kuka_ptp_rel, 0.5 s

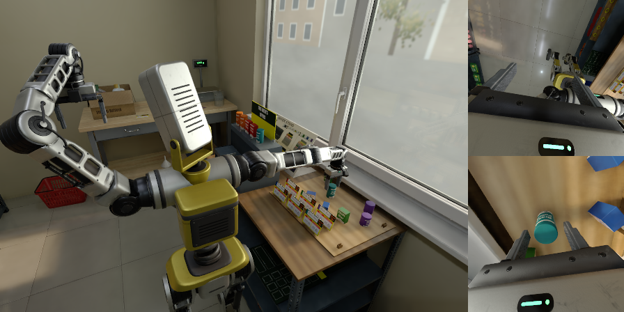R joints 6 85 -40 23 -60 73 112, 148 -785 78, 0 0 -100, 3 100 0, 68. L joints 8 146 26 86 -29 115 -159, 272 298 584, 0 0 -100, 0 -100 0, 110. Torso joints 467. Base. Camera -645 172 874, 80 -37 -48, -42 -91 0

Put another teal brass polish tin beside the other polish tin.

R: PTP_REL {A1 -4.65, A2 2.87, A3 -1.14, A4 3.16, A5 5.92, A6 -1.08, A7 0.58}
R: GRIP(29.9)
L: PTP_REL {A1 0.06, A2 -0.09, A3 -0.05, A4 0.05, A5 -0.05, A6 0.00, A7 -0.03}
